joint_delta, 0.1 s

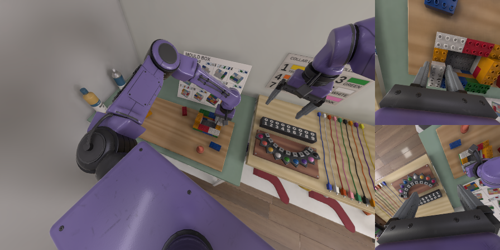R joints 135 10 49 77 114 93 -163, 538 -56 355, 0 0 -100, 0 100 0, 94. L joints 105 21 45 86 -52 -63 84, 536 131 75, 0 0 -100, -26 96 0, 41. Torso joints 762. Base. Head 38 59. Camera 104 42 704, 40 31 -86, 61 -79 0

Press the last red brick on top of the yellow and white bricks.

L504501500502502498502500 B500500500
